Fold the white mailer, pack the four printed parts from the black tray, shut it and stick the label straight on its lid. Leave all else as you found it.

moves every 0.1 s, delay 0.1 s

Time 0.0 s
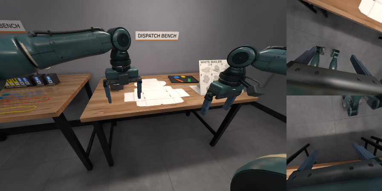C531 R574569325500600500404500471110e622522268 L480560330500600499596500528110e424515281 E484531

hold
B501499500
B503495499
B506491497
B509486496
B512481495
B515476495
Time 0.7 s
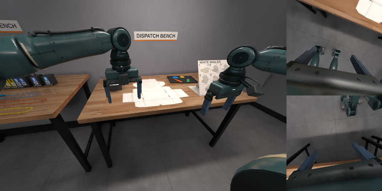C531 R574569325500600500404500471110e623522268 L480560330500600500596500528110e424515281 E484531

B517473493
B519470492
B521467491
B523464491
B524463491
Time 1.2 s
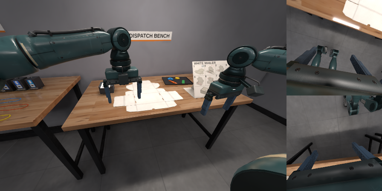C531 R574569325500600500404500471110e624522269 L480560330500600499596500528110e426515283 E484531

B525462491
B525461490
B525461490
B524461490
B523463491
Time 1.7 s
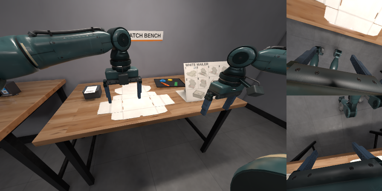C531 R574569325500600500404500471110e622522268 L480560330500600499596500528110e424515280 E484531

B522465491
B521467492
B519470492
B517473493
B515477494
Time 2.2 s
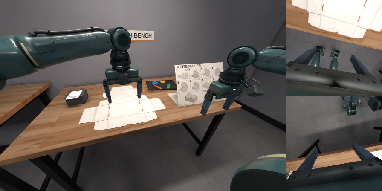C531 R574569325500600500404500471110e622522268 L480560330500600499596500528110e424515280 E484531

B512481495
B509486496
B506491498
hold
hold
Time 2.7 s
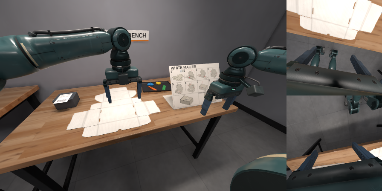C531 R574569325500600500404500471110e622522268 L480560330500600499596500528110e424515280 E484531

hold
hold
hold
E504502
E523511
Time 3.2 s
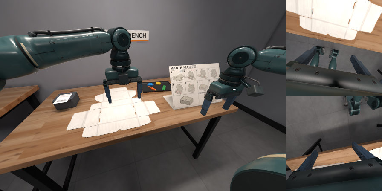C531 R575569324500600500404500472110e623522267 L481560330500600499596500527110e424515281 E484531

E548525
E567534
E566534
hold
hold
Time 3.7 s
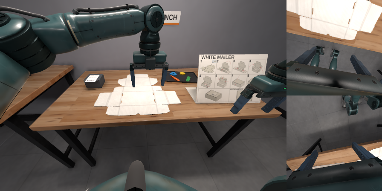C539 R599565301500600500400500499110e630519233 L510556332500600499600500501110e442511300 E500539

hold
hold
hold
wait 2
R502500509507493496495 L498500507507508499496
R505500519514485491487 L496499515515517498488
